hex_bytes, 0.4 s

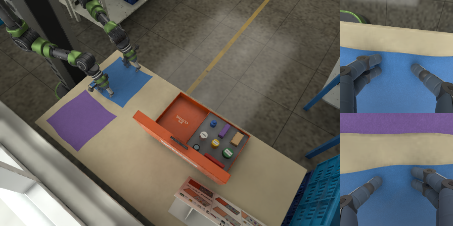R -355 1147 725, 0 100 0, -80 0 60, 46, tips 0 -32 145, 12 32 146, -12 31 146. L -218 1147 907, 0 100 1, 80 1 -60, 47, tips 0 32 145, 12 -32 146, -12 -32 146. Base. Camera 1964, 1 89 46, 100 -1 0

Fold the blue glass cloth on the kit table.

80480780E800800800D558008767ED8007987F48007977F6800800800800800800DCB8007827E28008827E88008817E9800800800
